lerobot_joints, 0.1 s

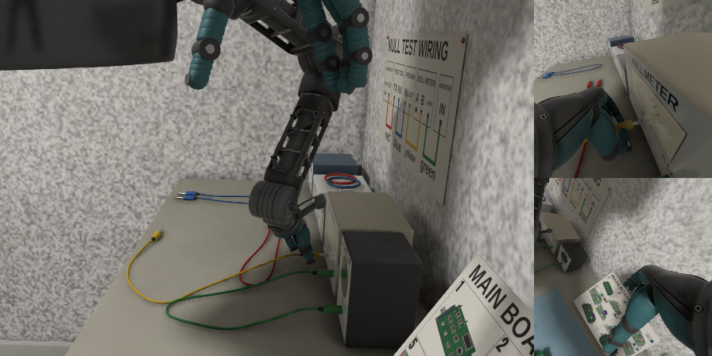R joints 50 40 -37 138 64 -97 18, 390 -96 464, 8 -10 -99, 60 80 -3, 96, tips 15 -12 123, 21 106 124, 4 106 125, -13 107 122. L joints 40 62 -117 113 24 -90 -140, 176 428 24, 33 24 -91, 58 -81 0, 3, tips 17 -33 106, 19 -57 107, 7 -45 64, -10 -42 57. Torso joints 688. Base. Camera 587 -414 495, -51 81 -30, 84 54 2
{"right_j1.pos": 49.8, "right_j2.pos": 40.1, "right_j3.pos": -37.3, "right_j4.pos": 138.0, "right_j5.pos": 63.5, "right_j6.pos": -97.4, "right_j7.pos": 17.5, "right_grip.pos": 100, "right_thumb_x.pos": 15.0, "right_thumb_y.pos": -12.0, "right_thumb_z.pos": 123.1, "right_index_x.pos": 21.1, "right_index_y.pos": 105.7, "right_index_z.pos": 124.2, "right_middle_x.pos": 4.0, "right_middle_y.pos": 106.3, "right_middle_z.pos": 125.3, "right_ring_x.pos": -12.5, "right_ring_y.pos": 106.7, "right_ring_z.pos": 121.6, "left_j1.pos": 39.8, "left_j2.pos": 62.2, "left_j3.pos": -117.1, "left_j4.pos": 112.8, "left_j5.pos": 24.3, "left_j6.pos": -90.1, "left_j7.pos": -139.6, "left_grip.pos": 3, "left_thumb_x.pos": 17.4, "left_thumb_y.pos": -32.6, "left_thumb_z.pos": 106.1, "left_index_x.pos": 18.5, "left_index_y.pos": -56.8, "left_index_z.pos": 107.5, "left_middle_x.pos": 6.7, "left_middle_y.pos": -45.0, "left_middle_z.pos": 63.9, "left_ring_x.pos": -10.0, "left_ring_y.pos": -42.4, "left_ring_z.pos": 56.8, "t1.pos": 688.1, "forward.pos": 0.0, "left.pos": 0.0, "turn_left.pos": 0.0}

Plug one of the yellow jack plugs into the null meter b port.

{"right_j1.pos": 49.9, "right_j2.pos": 40.0, "right_j3.pos": -37.4, "right_j4.pos": 137.9, "right_j5.pos": 63.5, "right_j6.pos": -97.4, "right_j7.pos": 17.5, "right_grip.pos": 100, "right_thumb_x.pos": 14.9, "right_thumb_y.pos": -12.0, "right_thumb_z.pos": 123.1, "right_index_x.pos": 21.1, "right_index_y.pos": 105.6, "right_index_z.pos": 124.3, "right_middle_x.pos": 3.9, "right_middle_y.pos": 106.3, "right_middle_z.pos": 125.3, "right_ring_x.pos": -12.6, "right_ring_y.pos": 106.7, "right_ring_z.pos": 121.6, "left_j1.pos": 40.3, "left_j2.pos": 62.5, "left_j3.pos": -116.9, "left_j4.pos": 112.4, "left_j5.pos": 24.6, "left_j6.pos": -89.7, "left_j7.pos": -140.4, "left_grip.pos": 0, "left_thumb_x.pos": 18.4, "left_thumb_y.pos": -40.0, "left_thumb_z.pos": 102.6, "left_index_x.pos": 20.5, "left_index_y.pos": -45.8, "left_index_z.pos": 103.0, "left_middle_x.pos": 6.7, "left_middle_y.pos": -45.2, "left_middle_z.pos": 63.7, "left_ring_x.pos": -10.0, "left_ring_y.pos": -43.4, "left_ring_z.pos": 55.8, "t1.pos": 688.1, "forward.pos": 0.0, "left.pos": 0.0, "turn_left.pos": 0.0}
